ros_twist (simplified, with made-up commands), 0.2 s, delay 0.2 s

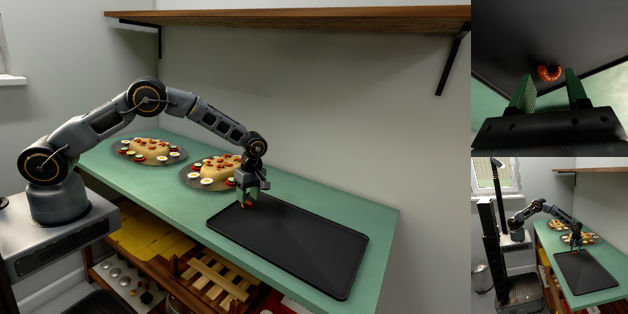R 475 -386 43, -1 0 -100, -93 37 1, 46. Base. Camera -201 -759 495, 78 50 -38, 57 -82 8

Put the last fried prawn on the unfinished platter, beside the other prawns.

twist: {linear: {x: 0.000, y: 0.000, z: -0.041}, angular: {x: 0.00, y: 0.00, z: 0.04}}
gripper: {position: 0.046}
cmd_vel: {linear: {x: 0.000, y: 0.000}, angular: {z: 0.00}}
